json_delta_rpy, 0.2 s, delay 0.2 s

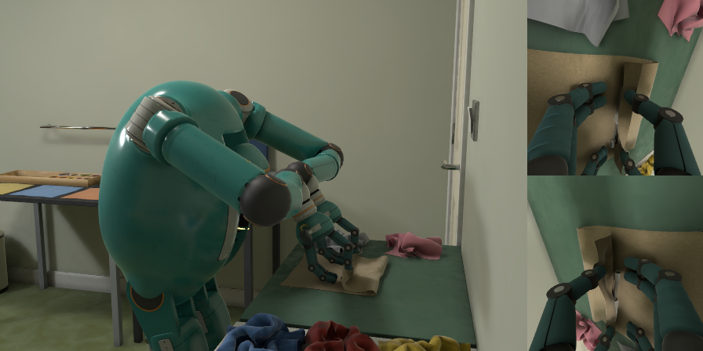R 387 -79 849, 53 -2 -85, -85 0 -53, 25, tips 0 -22 145, 12 20 147, -12 20 146. L 384 64 845, 54 0 -84, 84 0 54, 24, tips 0 21 145, 12 -20 146, -12 -20 146. Base. Camera 572 -1354 1299, -27 95 -17, 96 27 -1

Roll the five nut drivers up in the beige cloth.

{"right": {"position": {"x": -0.5, "y": 0.0, "z": 5.7}, "grip": 0.34, "thumb": {"thumb_x": 0.0, "thumb_y": -13.2, "thumb_z": 0.1}, "index": {"index_x": 0.0, "index_y": 12.6, "index_z": -1.1}, "middle": {"middle_x": 0.0, "middle_y": 13.1, "middle_z": 0.0}}, "left": {"position": {"x": -1.0, "y": 0.5, "z": 5.3}, "grip": 0.35, "thumb": {"thumb_x": 0.0, "thumb_y": 12.5, "thumb_z": 0.1}, "index": {"index_x": 0.0, "index_y": -14.9, "index_z": 0.4}, "middle": {"middle_x": 0.0, "middle_y": -15.4, "middle_z": 0.1}}}
